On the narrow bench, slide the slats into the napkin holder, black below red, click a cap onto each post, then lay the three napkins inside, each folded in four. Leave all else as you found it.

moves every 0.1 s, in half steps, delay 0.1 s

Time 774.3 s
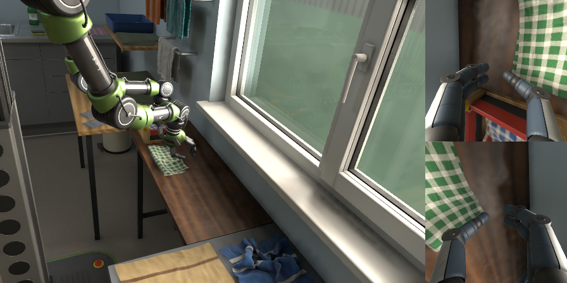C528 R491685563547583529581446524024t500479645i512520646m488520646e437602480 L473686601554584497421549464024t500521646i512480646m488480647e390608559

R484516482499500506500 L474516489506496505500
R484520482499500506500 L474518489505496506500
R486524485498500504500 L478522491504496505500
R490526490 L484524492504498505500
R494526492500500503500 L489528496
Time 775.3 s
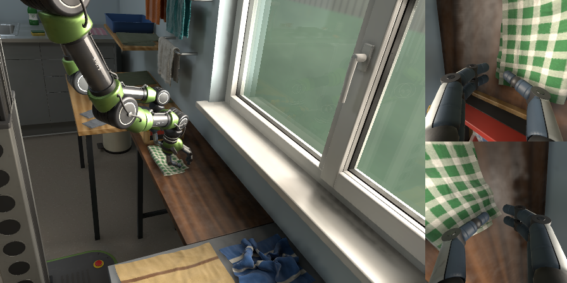C528 R488694559543586528583450525024t500479645i512520646m488520646e438601480 L468694599550587502420547463024t500521646i512480646m488480647e388609557

R496500491
R493500488500504500500 L503498498500502500500
R492500486500504500500 L505498496
R492498486500506500500 L506498498500504500500
R492498486500506500500 L505498496
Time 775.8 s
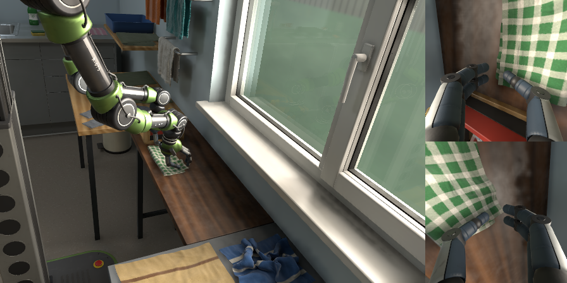C528 R487695558544586527584450523024t500479645i512520646m488520646e437602479 L468695599550587501419547464024t500521646i512480646m488480647e388608558

R492498486500506500500 L503498498500504500500
R492498486500506500500 L503498498
R492498486500506500500 L503498498500504500500
R492498486 L505498496
R493498488502504499500 L505498496
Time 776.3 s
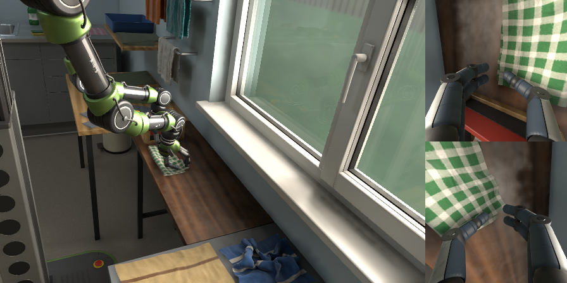C528 R486695555545586525584450520024t500479645i512520646m488520646e436603477 L469695599550587500419547466024t500521646i512480646m488480647e389608558

R493498490502504499500 L503498498502502499500
R494500492 L503498498
R496500495500502500500 L502498499500502500500
hold
hold
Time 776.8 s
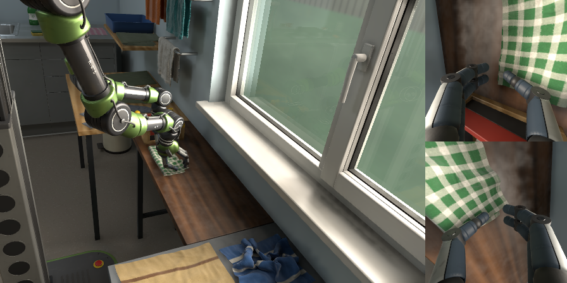C528 R485695554546586524585450518024t500479645i512520646m488520646e434604475 L470695599550587499418547467024t500521646i512480646m488480647e390608559

hold
R500498500
R501498502
R501498504
R500498507
R500498507
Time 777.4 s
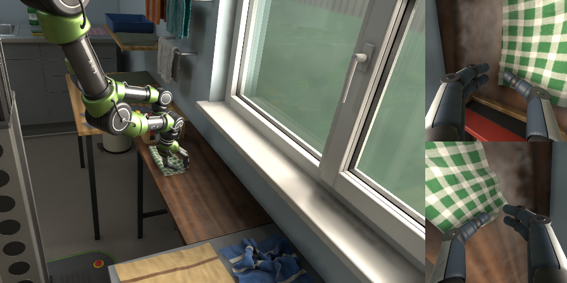C528 R485695554546586524585450518024t500479645i512520646m488520646e435604475 L470695599550587499418547467024t500521646i512480646m488480647e390608559

R500500507
R501502504
R500502503500502500500
R499502498
R496500495
